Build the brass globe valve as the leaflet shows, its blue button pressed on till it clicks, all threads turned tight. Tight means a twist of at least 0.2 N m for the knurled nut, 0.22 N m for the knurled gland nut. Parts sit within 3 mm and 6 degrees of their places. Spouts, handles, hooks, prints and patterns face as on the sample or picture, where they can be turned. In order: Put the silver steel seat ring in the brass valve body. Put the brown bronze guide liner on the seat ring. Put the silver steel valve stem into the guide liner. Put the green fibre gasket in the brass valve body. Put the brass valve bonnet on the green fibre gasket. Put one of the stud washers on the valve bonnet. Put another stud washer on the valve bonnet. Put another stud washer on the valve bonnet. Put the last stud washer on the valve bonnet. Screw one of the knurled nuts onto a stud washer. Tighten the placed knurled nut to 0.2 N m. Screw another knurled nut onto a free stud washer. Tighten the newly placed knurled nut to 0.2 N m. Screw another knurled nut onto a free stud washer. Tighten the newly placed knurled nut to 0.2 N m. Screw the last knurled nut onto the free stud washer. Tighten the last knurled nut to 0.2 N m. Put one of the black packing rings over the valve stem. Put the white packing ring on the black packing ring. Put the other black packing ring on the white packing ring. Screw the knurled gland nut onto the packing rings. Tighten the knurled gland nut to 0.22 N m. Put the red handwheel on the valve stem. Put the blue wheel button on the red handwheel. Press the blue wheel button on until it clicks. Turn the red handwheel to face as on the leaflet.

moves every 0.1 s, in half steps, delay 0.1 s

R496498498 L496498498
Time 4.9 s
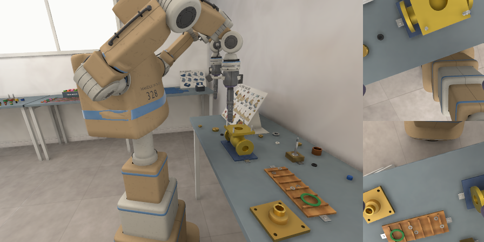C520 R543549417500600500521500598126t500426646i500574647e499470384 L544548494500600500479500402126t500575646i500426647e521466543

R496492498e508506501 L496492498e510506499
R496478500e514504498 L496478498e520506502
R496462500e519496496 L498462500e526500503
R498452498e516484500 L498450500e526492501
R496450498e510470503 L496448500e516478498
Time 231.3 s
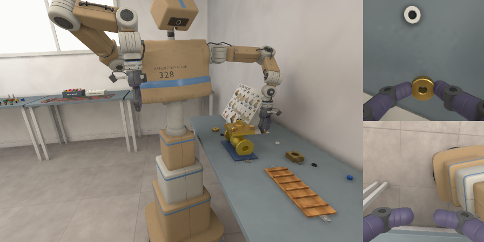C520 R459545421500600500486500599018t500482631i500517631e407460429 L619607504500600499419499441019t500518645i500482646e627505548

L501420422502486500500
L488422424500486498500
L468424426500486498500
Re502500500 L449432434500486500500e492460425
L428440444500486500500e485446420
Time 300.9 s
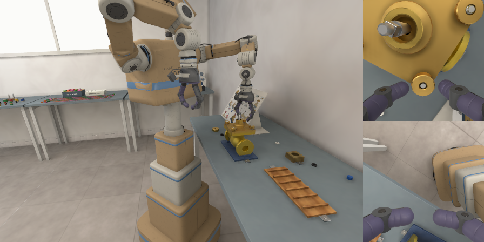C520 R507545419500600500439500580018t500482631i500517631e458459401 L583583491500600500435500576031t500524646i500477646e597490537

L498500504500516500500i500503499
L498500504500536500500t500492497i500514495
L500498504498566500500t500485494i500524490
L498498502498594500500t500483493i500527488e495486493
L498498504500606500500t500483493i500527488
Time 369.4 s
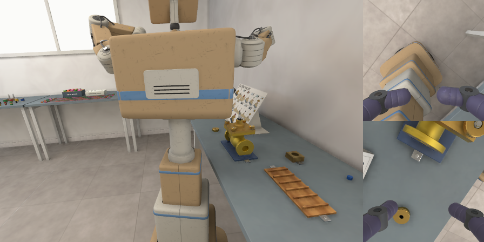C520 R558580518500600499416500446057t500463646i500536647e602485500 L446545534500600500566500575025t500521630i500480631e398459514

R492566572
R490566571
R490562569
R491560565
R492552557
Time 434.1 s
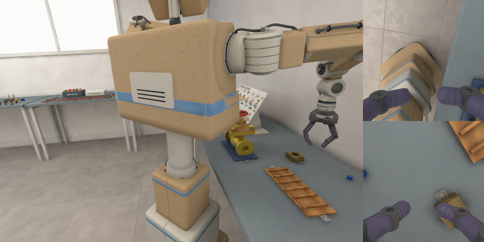C520 R641593426499600500415499553028t500477646i500522646e625495383 L497545521500600500595500532025t500521630i500480631e445459528

R571542444
R569542445500504498500
R562538453500504498500
R544526465
R527514477
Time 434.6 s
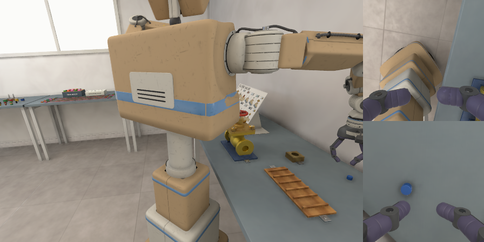C520 R661605412498600500417499556029t500477646i500522646e625505383 L497545521500600500595500532025t500521630i500480631e445459528

R511504489
hold
hold
hold
hold
hold
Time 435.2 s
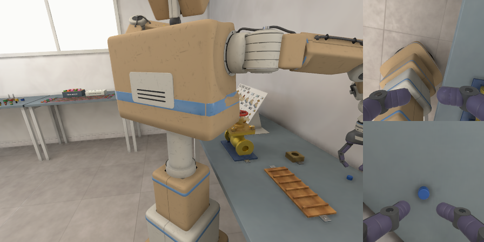C520 R665608409499600500417499556029t500477646i500522646e625507384 L497545521500600500595500532025t500521630i500480631e445459528

R494494501
R492494503
hold
hold
hold
R496514500
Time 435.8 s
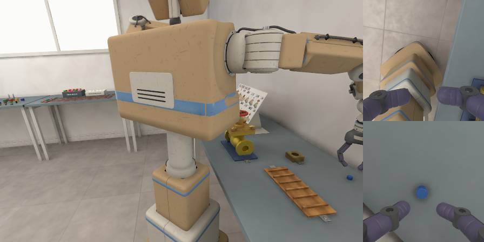C520 R665608409499600500417499556029t500477646i500522646e625507384 L497545521500600500595500532025t500521630i500480631e445459528

R498534500
R498546500498502498500
R498548500
R498538500500500498500
R498522498
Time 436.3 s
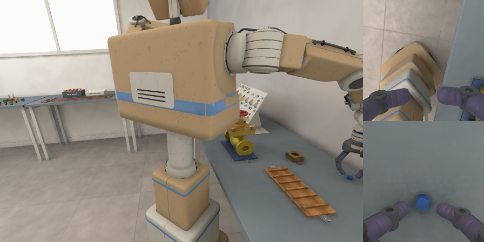C520 R665618409500600499418500557029t500477646i500522646e623514389 L497545521500600500595500532025t500521630i500480631e445459528

R496508498
hold
hold
Rt500505500i500496500
hold
Rt500505500i500496500
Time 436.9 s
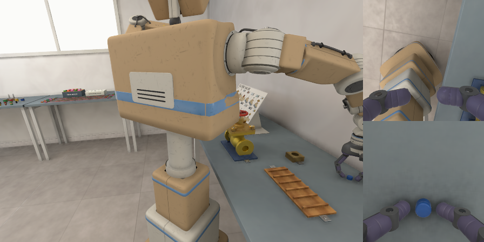C520 R665620409500600500418500557028t500477646i500522646e622517390 L497545521500600500595500532025t500521630i500480631e445459528

Rt500505500i500496500
Rt500505500i500496500
Rt500505500i500496500
Rt500501500i500499500
Rt500503498i500495498
Rt500507497i500490496
Rt500509496i500487495
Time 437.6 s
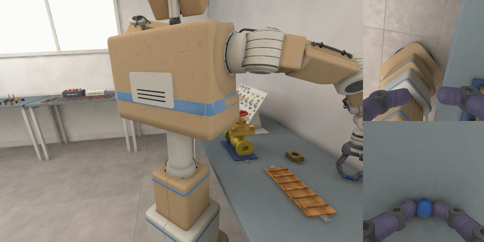C520 R665620409500600500418500557015t500484646i500516647e622517390 L497545521500600500595500532025t500521630i500480631e445459528

Rt500508497
Rt500508497
hold
hold
R492480503
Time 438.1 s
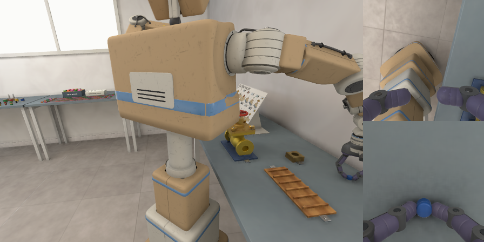C520 R665621409500600500418500557013t500485645i500515646e622517390 L497545521500600500595500532025t500521630i500480631e445459528

R485462508t500505498i500492497
R463452522
R441448538500498500500t500503500i500496499
R428444550500496500500t500503499i500495498
R421444556t500505499i500493498
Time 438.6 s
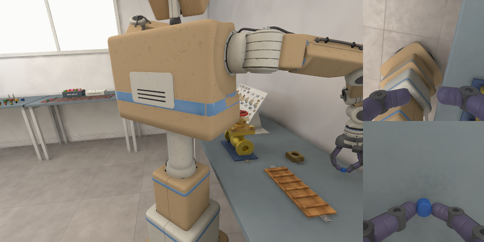C520 R659612414501600500417501556014t500485646i500515646e625509384 L497545521500600500595500532025t500521630i500480631e445459528

R419444559500496502500t500506498i500492497
R421444556t500507498i500491497
R421444556500496502500t500507497i500489496
R419444555t500508497i500488496
R419446555500498502500
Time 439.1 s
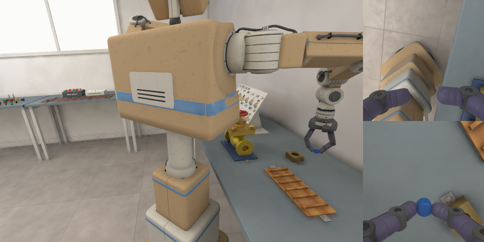C520 R639598429501600500416501554013t500486646i500515646e625501384 L497545521500600500595500532025t500521630i500480631e445459528

R421446556498498502500i500488495e492472553
R421444558500496502500e487460561
R421444558500496502500e483454564
R421446556e476452568
R422446554500498502500t500506497i500490496e473452565
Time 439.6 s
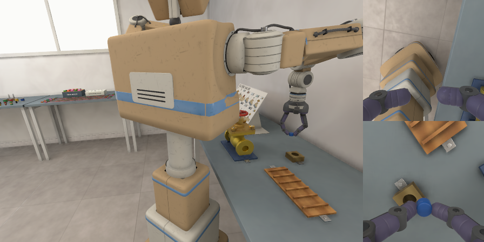C520 R618584445501600500414500552013t500486646i500515646e623492396 L497545521500600500595500532025t500521630i500480631e445459528

R421444556500496500500t500505498i500491497e464448568
R423446556t500503499i500495499e460454568
R421446556500496502500e456462566
R421444556e449456563
R424446554500496502500e443456560
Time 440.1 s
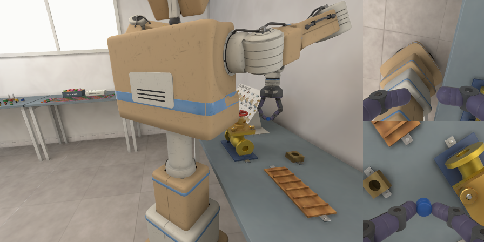C520 R600571458501600500413501550014t500485646i500516646e614479413 L497545522500600500595500532025t500521630i500480631e445459528

R424446554e441466558
R426446554e436464551
R430452549500498500500e432464547
R443468540e443476538
R456488529502498500500
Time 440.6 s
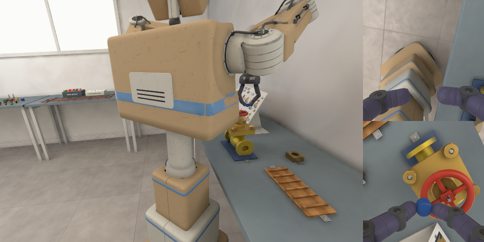C520 R578557475501600499412501547014t500485646i500516647e597468427 L497545522500600500595500532025t500521630i500480631e445459528

R476508515
R492522503502498502500
R498518498
hold
hold
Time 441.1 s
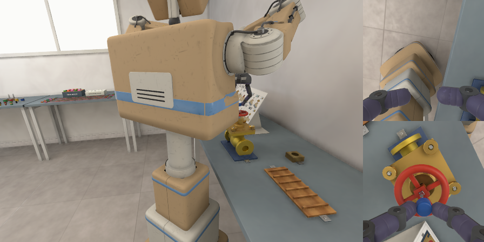C520 R572559479500600500411500546014t500485646i500516647e593469432 L497545522500600500595500532025t500521630i500480631e445459528

hold
hold
hold
R505498494
R505498492
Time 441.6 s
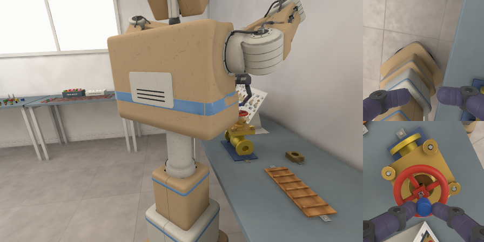C520 R572559479500600500411500546014t500485646i500516647e593469432 L497545522500600500595500532025t500521630i500480631e445459528

hold
hold
R500500496
R501506494502500502500
R503512494505500507500
R503514492507500509500
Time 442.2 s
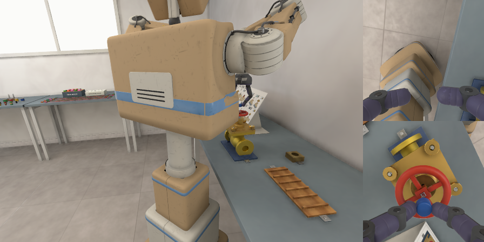C520 R572559479499600500411499546014t500485646i500516647e594470431 L497545522500600500595500532025t500521630i500480631e445459528

R501514492507500509500
hold
hold
hold
hold
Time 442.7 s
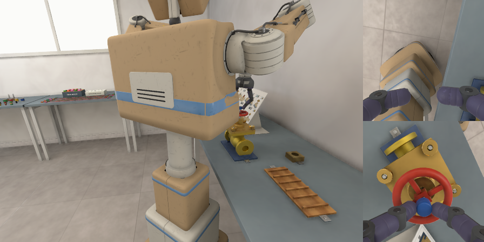C520 R573562478494600505411492546014t500485646i500516647e599473429 L497545522500600500595500532025t500521630i500480631e445459528

hold
R500506496
R500512496
R500512496
R500510498
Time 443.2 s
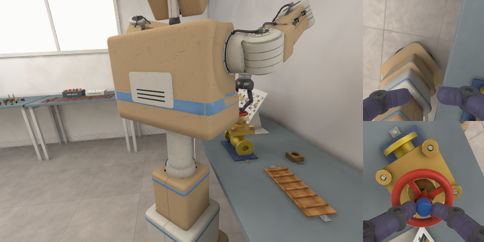C520 R573564478494600505411493546014t500485646i500516647e599474429 L497545522500600500595500532025t500521630i500480631e445459528

hold
R500502496
hold
hold
Rt500502499i500495498
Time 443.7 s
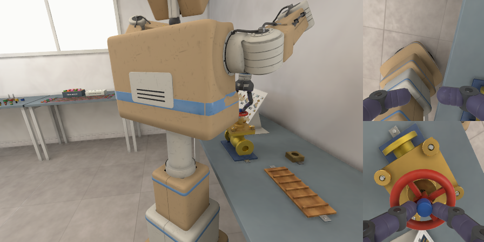C520 R573566478494600505411493546014t500485646i500516647e599475429 L497545522500600500595500532025t500521630i500480631e445459528

Rt500501500i500498500
Rt500499500i500501500
Rt500497500i500503500
Rt500495500i500505500
hold
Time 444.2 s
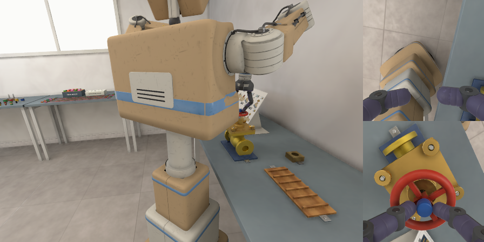C520 R573566478494600505411493546019t500483646i500518647e599475429 L497545522500600500595500532025t500521630i500480631e445459528

Rt500497500i500502500
Rt500498500
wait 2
R496490498495500493500
R494484497491500487500
R494480499493500489500
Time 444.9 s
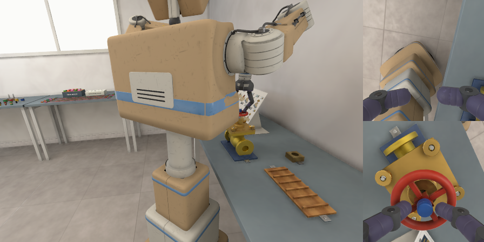C520 R573565478496600503411495546026t500478646i500521647e598474430 L497545522500600500595500532025t500521630i500480631e445459528

R498480498
hold
hold
hold
Rt500505500i500494500
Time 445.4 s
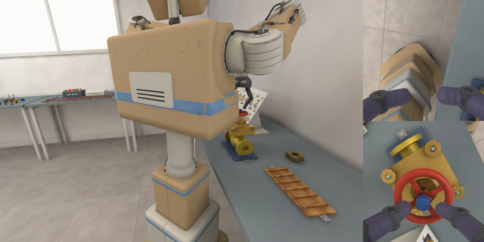C520 R572562478500600500411500546026t500478646i500521647e594472432 L497545522500600500595500532025t500521630i500480631e445459528

hold
Rt500505500i500494500
Rt500505500i500494500
Rt500505500i500494500
Rt500505500i500494500
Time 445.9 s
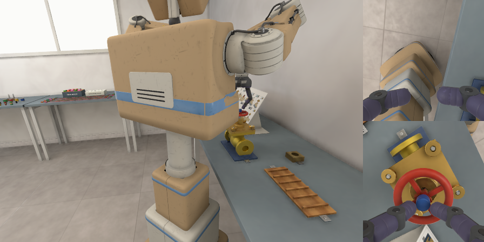C520 R572562478500600500411500546015t500484646i500515647e594472432 L497545522500600500595500532025t500521630i500480631e445459528

Rt500505500i500494500
Rt500505500i500494500
Rt500505500i500495499
Rt500503499i500494498
Rt500512494i500482491
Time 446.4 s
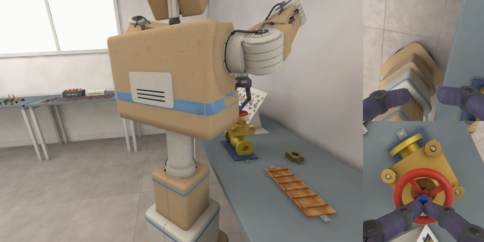C520 R572562478500600500411500546000t500492647i500507647e594472432 L497545522500600500595500532025t500521630i500480631e445459528

Rt500506497i500489495
Rt500503499i500494498
R500500498i500495498
R500502498
R500506496t500503498
R500510496
R501512494t500503498i500496498
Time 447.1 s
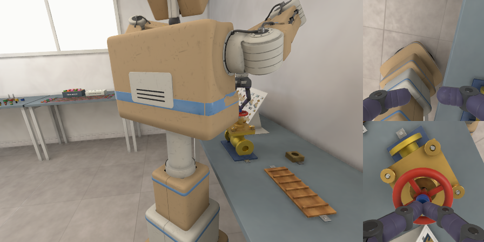C520 R572562479500600500411500546000t500492646i500505646e594472432 L497545522500600500595500532025t500521630i500480631e445459528

R501516494t500506498i500493497
R503522494
R503524494
R503526494i500492498
R503528494t500507498i500491498
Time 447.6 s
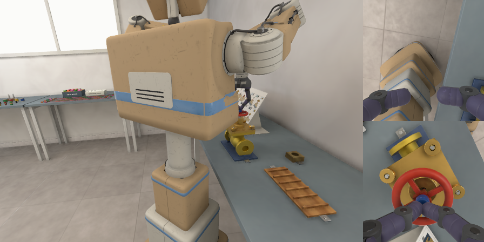C520 R572563479501600501411500546000t500492646i500505645e594473433 L497545521500600500595500532025t500521630i500480631e446459528

hold
hold
R501518494t500505498i500493498
R501510494t500498499i500502500
R501502494t500490500i500513501
R501496494t500487501i500516502
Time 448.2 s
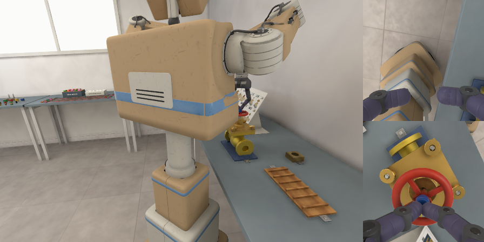C520 R572563479500600500411500546000t500491645i500505644e594473433 L497545522500600499595500532025t500521630i500480631e446459528

R499494494t500490501i500518503
Ri500511501
R498498496i500503500
R500502496
R500510496
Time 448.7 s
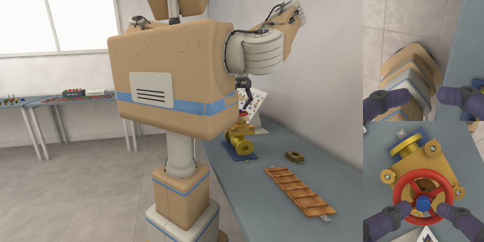C520 R572563478500600500411500546027t500479646i500522647e594472433 L497545522500600500595500532025t500521630i500480631e445459528

R500514496
R500512496
R500510496
R498506496e496502504
Re496498502
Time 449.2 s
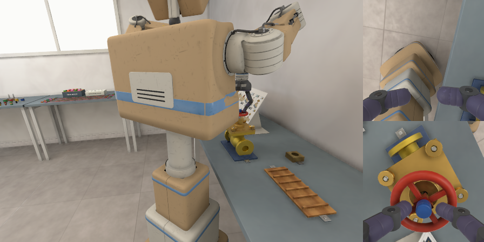C520 R572566478500600500411500546026t500479646i500521647e594475433 L497545522500600500595500532025t500521630i500480631e445459528

hold
hold
Rt500506500i500495500
hold
Rt500506500i500495500
Ri500495500
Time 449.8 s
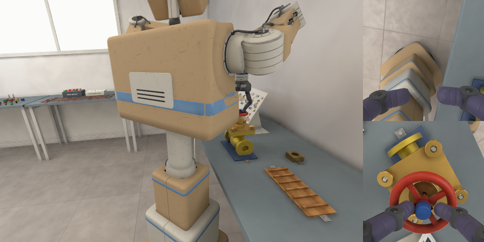C520 R572567478500600500411500546019t500483646i500518647e594474433 L497545522500600500595500532025t500521630i500480631e445459528

Rt500500499i500495500
Rt500502499i500499499
Rt500506498i500494498
Rt500510497i500490496
Rt500511496i500488495
hold
Ri500488495
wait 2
R500494498
R500490498
hold
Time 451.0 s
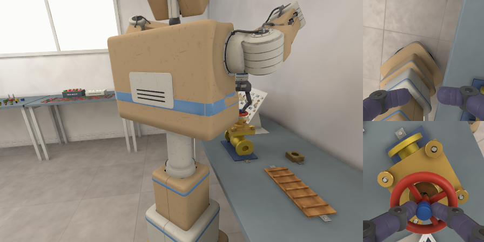C520 R572567478500600500411500546012t500486646i500515646e594474433 L497545522500600500595500532025t500521630i500480631e445459528

hold
hold
R498496496
R498500496t500507498i500491497
Rt500502499i500497499
Rt500498500i500501500
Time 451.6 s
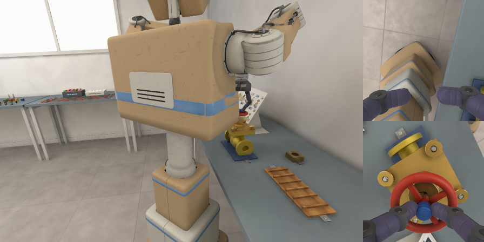C520 R572567478500600500411500546012t500486646i500515646e594474433 L497545522500600500595500532025t500521630i500480631e445459528

Rt500496500i500503500
Rt500495500i500505500
Rt500492500i500508500
Rt500494500i500505500
Ri500503500
hold
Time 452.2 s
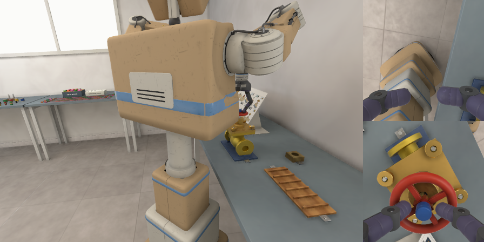C520 R572567478500600500411500546029t500477646i500522647e594474433 L497545522500600500595500532025t500521630i500480631e445459528

hold
R500490496
R500482496
R500480498
R500482498500498500500
R500488498500484500500
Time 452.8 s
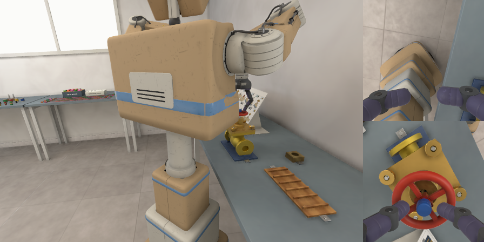C520 R572564478500600500411500546030t500476646i500523647e594473433 L497545522500600500595500532025t500521630i500480631e445459528

R500494498500464500500
R500496498500438500500
R500496496500416500500
R498498496500404500500e486480500
R500498496500404500500
